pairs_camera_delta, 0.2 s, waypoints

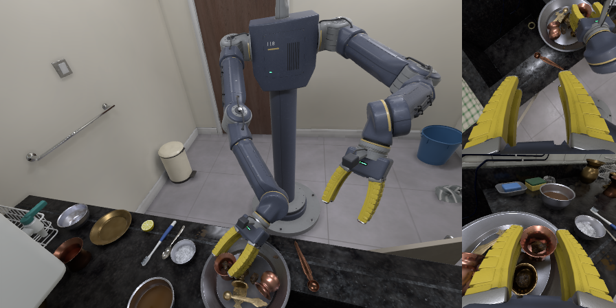R -19 332 667, -65 74 -14, -61 -41 68, 59. L 290 140 565, -26 93 27, -65 -38 66, 71. Camera 717, -16 -78 -61

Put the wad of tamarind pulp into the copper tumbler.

R: position x=+26 y=-38 z=+9 rotation rx=+0.0 ry=-0.1 rz=-0.2 grip=-1 | L: position x=+0 y=+0 z=+0 rotation rx=+0.1 ry=+0.1 rz=+0.3 grip=-1
